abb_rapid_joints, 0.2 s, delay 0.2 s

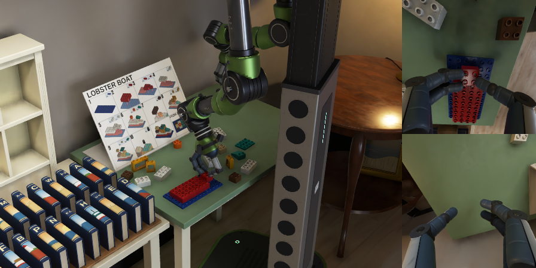R joints 18 -13 93 -38 -91 -72, 309 -365 876, 0 0 -100, 54 84 0, 42, tips 0 -30 146, 12 29 147, -12 29 147. L joints -31 -20 79 7 -99 10, 171 151 776, -1 1 -100, -94 33 1, 17, tips 0 18 130, 12 -16 131, -12 -16 130. Torso joints 830. Base. Camera -534 1718 1967, 36 -78 -51, -91 -42 1
T_ROB_R: MoveAbsJ [17.6,-13.4,92.9,-38.4,-91.4,-71.7], vmax, fine, tool0;
T_ROB_R: g_MoveTo 41.6;
T_ROB_R: Set_thumb [0.0,-30.0,145.6];
T_ROB_R: Set_index [11.5,28.6,146.8];
T_ROB_R: Set_middle [-11.5,28.6,146.8];
T_ROB_L: MoveAbsJ [-31.0,-19.7,78.8,7.3,-98.9,10.0], vmax, fine, tool0;
T_ROB_L: g_MoveTo 17.4;
T_ROB_L: Set_thumb [0.0,18.1,129.7];
T_ROB_L: Set_index [11.5,-16.4,131.2];
T_ROB_L: Set_middle [-11.5,-16.5,130.3];
Set_torso [830.4];
Set_base [0.0,0.0,0.0];

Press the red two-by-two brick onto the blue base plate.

T_ROB_R: g_MoveTo 42.1;
T_ROB_R: Set_thumb [0.0,-29.8,144.9];
T_ROB_R: Set_index [11.5,28.8,147.3];
T_ROB_R: Set_middle [-11.5,28.8,147.3];
T_ROB_L: MoveAbsJ [-30.6,-19.2,77.6,7.0,-98.1,9.6], vmax, fine, tool0;
T_ROB_L: g_MoveTo 3.7;
T_ROB_L: Set_thumb [0.0,10.8,126.8];
T_ROB_L: Set_index [11.5,-9.7,128.9];
T_ROB_L: Set_middle [-11.5,-11.1,129.0];
Set_base [0.1,0.0,0.0];
